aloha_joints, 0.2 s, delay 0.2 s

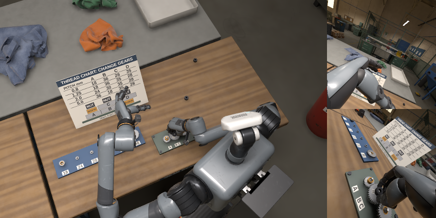R joints 6 43 -61 127 -7 -70 61, 396 -65 925, 0 0 -100, 97 22 0, 12, tips 13 31 123, 25 62 124, 6 56 122, -13 42 57. L joints 23 61 5 127 -102 58 -103, 486 84 1363, 15 -88 -45, -99 -15 -4, 96, tips 17 13 122, 29 -106 124, 6 -107 125, -18 -107 121. Torso joints 798. Base. Camera -66 464 2581, 33 -31 -89, -69 -73 0
[0.404, 1.065, 0.084, 2.218, -1.787, 1.008, -1.803, 1.00, 0.017, 0.013, 0.122, 0.029, -0.106, 0.124, 0.006, -0.107, 0.125, -0.018, -0.107, 0.121, 0.100, 0.742, -1.060, 2.212, -0.127, -1.228, 1.070, 0.13, 0.013, 0.031, 0.123, 0.025, 0.062, 0.124, 0.006, 0.056, 0.122, -0.013, 0.042, 0.057, 0.798, 0.000, 0.000, 0.000]

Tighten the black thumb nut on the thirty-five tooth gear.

[0.402, 1.064, 0.086, 2.217, -1.785, 1.007, -1.806, 1.00, 0.017, 0.013, 0.122, 0.029, -0.106, 0.124, 0.006, -0.107, 0.125, -0.018, -0.107, 0.121, 0.072, 0.608, -1.065, 2.163, -0.258, -1.425, 1.245, 0.00, 0.024, 0.056, 0.114, 0.024, 0.048, 0.119, 0.006, 0.053, 0.122, -0.013, 0.043, 0.056, 0.798, 0.000, 0.000, 0.000]
